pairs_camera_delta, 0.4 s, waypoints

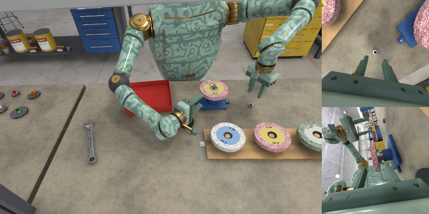R 167 -26 854, 72 -52 46, 6 71 71, 50. L 411 -64 865, 7 71 70, -54 -57 62, 40. Base. Camera 678, -6 -71 -71

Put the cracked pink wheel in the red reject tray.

R: position x=+37 y=-28 z=+25 rotation rx=+0.4 ry=+0.2 rz=-0.2 | L: position x=+0 y=+0 z=+0 rotation rx=+0.0 ry=+0.0 rz=+0.0 | base forward=+0 left=+0 turn_left=+0.0
